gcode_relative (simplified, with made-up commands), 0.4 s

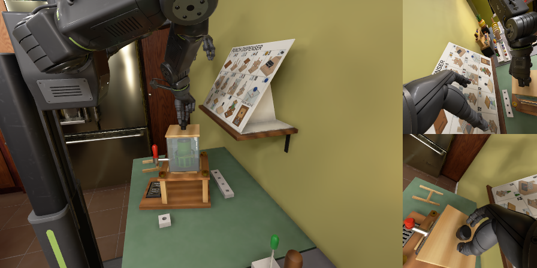R 373 -28 337, -4 -9 -100, 48 87 -10, 43, tips 13 11 105, 20 67 105, 6 67 105, -8 34 52, -18 34 46. L 493 100 554, 0 0 -100, -50 87 0, 79, tips 12 7 104, 20 -86 105, 6 -85 105, -8 -33 55, -18 -33 50. Base. Camera 243 -731 549, 26 90 -36, 96 -29 -2

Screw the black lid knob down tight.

T1 G91 G1 X-0.2 Y0.5 Z-0.3 A-0.2 B0.3 C37.4 S43.5
T1 M100 (ring) -0.1 0.3 2.6
T1 M100 (little) 0.5 -0.8 1.4
T2 G91 G1 X0.0 Y0.0 Z0.0 A0.0 B0.0 C0.0 S79.5
